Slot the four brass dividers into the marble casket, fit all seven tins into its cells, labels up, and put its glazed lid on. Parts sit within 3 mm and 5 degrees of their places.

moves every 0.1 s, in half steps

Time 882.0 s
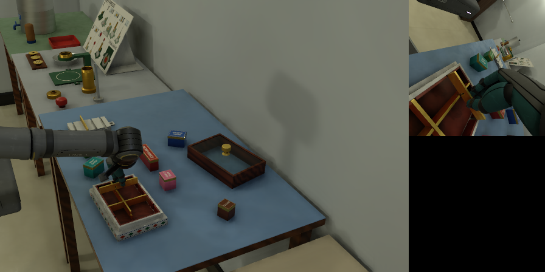C530 R449682494515598514442497581000t513533605i520545605m506544606e387622441

hold
hold
hold
hold
R500502500499500501500
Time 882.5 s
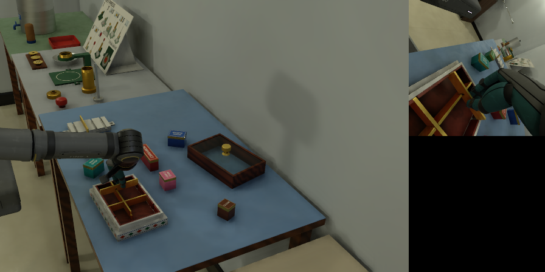C530 R449684494515598515441497581000t513533605i520545606m506544606e388623441

R500504500
R500508500
R500512500
R500516500
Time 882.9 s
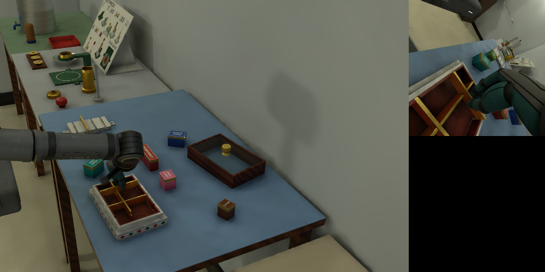C530 R449685494514598514441497581000t513533605i520545606m506544606e388623442

R501518501
R501514501
hold
hold
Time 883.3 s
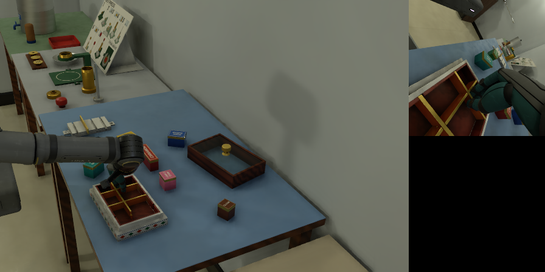C530 R449687494514598514441497581000t513533605i520545606m506544605e389624442

hold
Rt500506498i500498499m499496498
Rt501500500i500501500m500499500
Rt500499500m500501500
Rt500499500i500502500m500502500
Rt500498500i500502500m500502500
Rt500497500i500503500m500503500
